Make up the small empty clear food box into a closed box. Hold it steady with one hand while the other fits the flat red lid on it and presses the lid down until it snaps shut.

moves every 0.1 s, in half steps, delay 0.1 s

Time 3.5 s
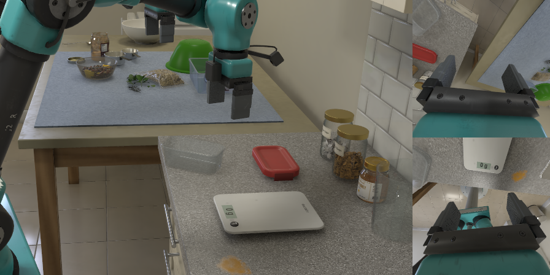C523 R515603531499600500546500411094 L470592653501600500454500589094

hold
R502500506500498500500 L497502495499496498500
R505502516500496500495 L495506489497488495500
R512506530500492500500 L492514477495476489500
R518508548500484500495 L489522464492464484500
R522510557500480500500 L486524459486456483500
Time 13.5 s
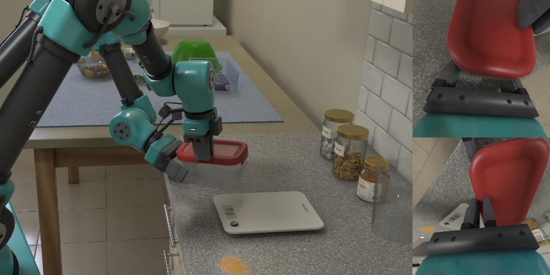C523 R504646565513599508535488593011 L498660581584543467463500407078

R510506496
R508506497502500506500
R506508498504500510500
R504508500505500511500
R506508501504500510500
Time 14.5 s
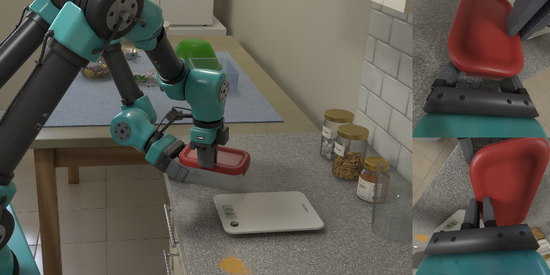C523 R506650566502600509535491593011 L498660581584543467464500407078

R503504505483500504500
R501506502485500502500
R500510500488502500500
hold
R499510498
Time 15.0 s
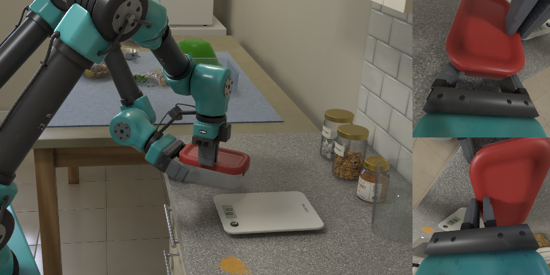C523 R507650566497600499535502593011 L498660581584543468464500407078

hold
hold
R499508498498500501500
hold
R499508498499500503511
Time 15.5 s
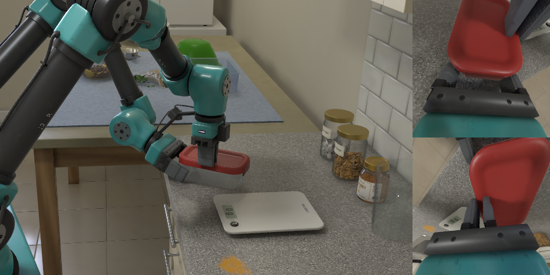C523 R506650566499600497536503593011 L498660581584543468464500407078

hold
R500504500
R499498503
R502490506
R509488525502500499500
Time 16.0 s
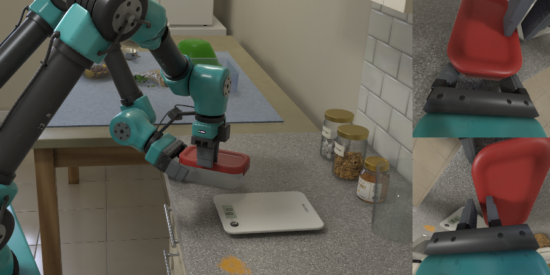C523 R506650566498600497536503593022 L498660581584543467464500407078

R516494544503502498500
R516506547503502498500
R512514537503502498500
R508516521
R504518507
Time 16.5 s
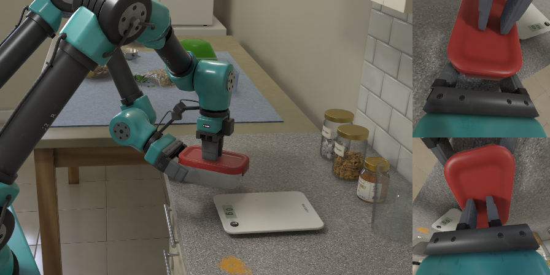C523 R510651576500600500537501593022 L498660581584543467463500407078

R501522502
R501528502
R501532502
R501536502
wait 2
R501526502
R501512502502500499503 L499500498500500500516
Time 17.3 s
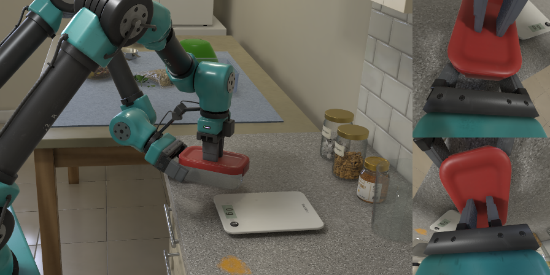C523 R510651576500600500537501593022 L498660581584543467463500407078

R501486497
R497458492500500500514 L497498499
R492432484 L490496504
R490428478500502500520 L478492510
R489430471 L460480516
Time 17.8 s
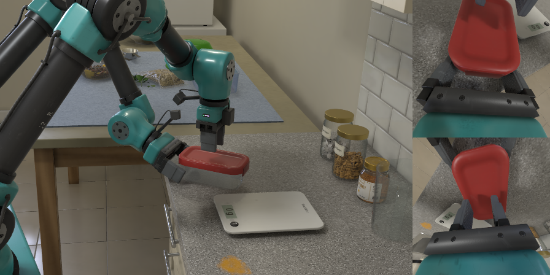C523 R509641573500600500537500593042 L496659581584543467463500407094

R487436468500500500513 L447468522
R485444465 L444458524
R487456468 L450456522
R490470478 L462466515
R496484486 L477478508
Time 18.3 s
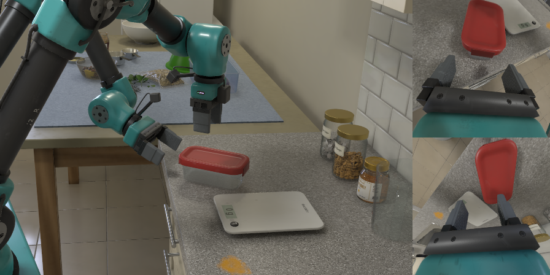C523 R505626565500600500537500593060 L482650587584543467464500407094

R497494492 L493490504
L498496501
R500500500
hold
hold
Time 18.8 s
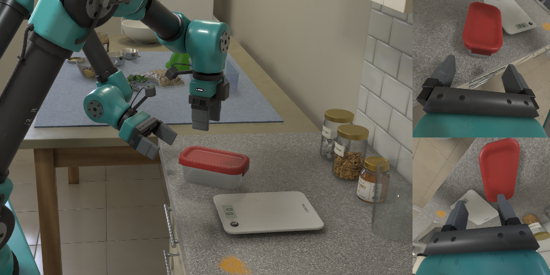C523 R505624564500600500537500593060 L480648588584543467463500407094

hold
hold
hold
hold
hold
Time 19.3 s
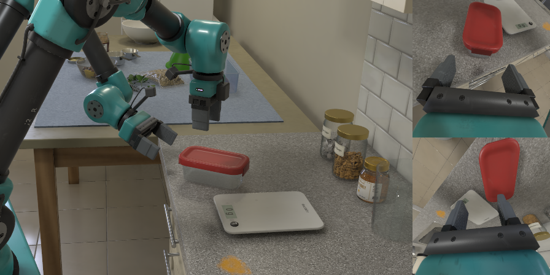C523 R505624564500600500537500593060 L480648588584543467463500407094

hold
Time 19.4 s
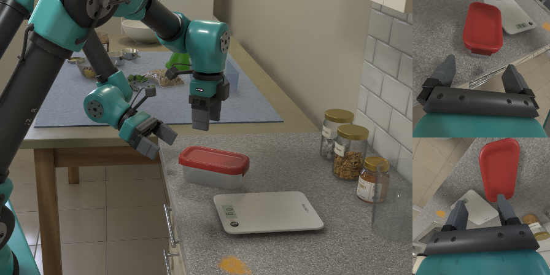C523 R505624564500600500537500593060 L480648588584543467463500407094

hold
hold
hold
hold
hold
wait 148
done
